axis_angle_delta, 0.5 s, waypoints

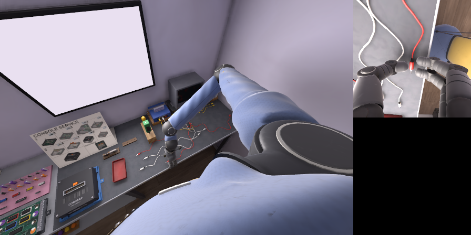R 411 -137 18, 0 10 -99, -100 3 0, 16, tips 0 -20 159, 15 19 160, -15 19 161. Base. Head -29 52. Camera 123 -43 926, 54 -29 -79, -48 -88 0

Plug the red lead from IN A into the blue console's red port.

position: -0.1 0.0 -1.3; gripper: 1.8; index: 0.0 0.1 0.0; middle: 0.0 0.0 0.0
base: 0.0 0.0 0.0
